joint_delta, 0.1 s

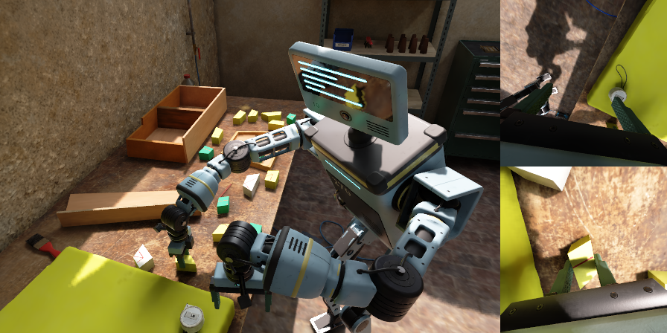R joints 111 14 -111 41 -77 70 60, 666 -207 41, 0 0 -100, -56 -83 0, 39. L joints 124 30 -84 74 92 -100 104, 604 204 284, 0 1 -100, 87 -50 0, 110. Torso joints 390. Base. Camera 767 652 1007, -33 -76 -56, -90 43 -3

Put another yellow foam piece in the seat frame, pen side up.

R499499500498500499499505 L500500500500500500500500
